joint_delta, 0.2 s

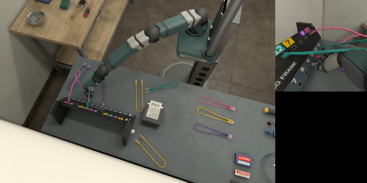R joints -46 75 40 20 59, 618 621 914, -13 61 -78, 99 3 -15, 1, tips 14 36 125, 16 59 127, 7 45 63. Torso joints 670. Base. Camera 117 934 2090, 16 -35 -93, -95 -30 -5

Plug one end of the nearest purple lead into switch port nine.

R498509485507501499t503511497i502489496m500500500 B500500500
